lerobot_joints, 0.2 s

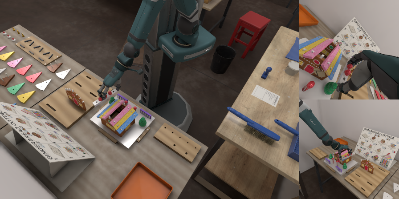R joints 81 24 127 -16 -6, 150 -511 148, -4 -15 -99, 23 -96 14, 72, tips 15 2 124, 21 89 126, 4 90 125. Torso joints 632. Base. Camera 766 -730 941, -49 37 -79, 53 85 7
{"j1.pos": 81.3, "j2.pos": 23.9, "j3.pos": 126.9, "j4.pos": -16.1, "j5.pos": -6.0, "grip.pos": 75, "thumb_x.pos": 15.3, "thumb_y.pos": 2.5, "thumb_z.pos": 124.4, "index_x.pos": 21.4, "index_y.pos": 89.5, "index_z.pos": 125.5, "middle_x.pos": 4.0, "middle_y.pos": 89.9, "middle_z.pos": 125.4, "t1.pos": 631.9, "forward.pos": 0.0, "left.pos": 0.0, "turn_left.pos": 0.0}

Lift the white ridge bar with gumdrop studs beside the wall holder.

{"j1.pos": 86.7, "j2.pos": 28.8, "j3.pos": 126.4, "j4.pos": -20.6, "j5.pos": -6.9, "grip.pos": 60, "thumb_x.pos": 15.2, "thumb_y.pos": 5.3, "thumb_z.pos": 124.6, "index_x.pos": 21.3, "index_y.pos": 88.0, "index_z.pos": 125.6, "middle_x.pos": 4.0, "middle_y.pos": 88.3, "middle_z.pos": 125.3, "t1.pos": 631.9, "forward.pos": -0.1, "left.pos": 0.0, "turn_left.pos": 0.0}
